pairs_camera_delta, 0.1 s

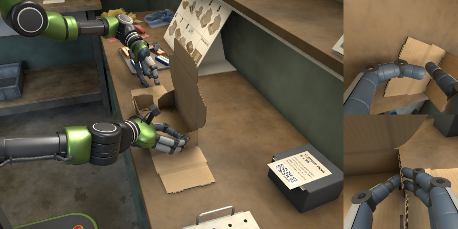R 25 66 772, 86 20 47, 29 56 -77, 0, tips 0 -5 144, 12 8 146, -12 9 146. L -78 -117 1051, 31 93 18, 51 0 -86, 27, tips 0 48 145, 12 20 112, -12 -12 147. Base. Camera 554, 0 -80 -60

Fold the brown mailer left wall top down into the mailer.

R: position x=-1 y=+8 z=+6 rotation rx=+0.3 ry=-0.2 rz=+0.1 grip=+1 thumb thumb_x=+0 thumb_y=+27 thumb_z=-17 index index_x=+0 index_y=-22 index_z=-12 middle middle_x=+0 middle_y=-24 middle_z=-12 | L: position x=+1 y=-3 z=-11 rotation rx=-0.3 ry=+0.0 rz=+0.1 grip=-3 thumb thumb_x=+0 thumb_y=+0 thumb_z=+1 index index_x=+0 index_y=+0 index_z=+0 middle middle_x=+0 middle_y=+6 middle_z=-1 | base forward=+0 left=+0 turn_left=+0.0
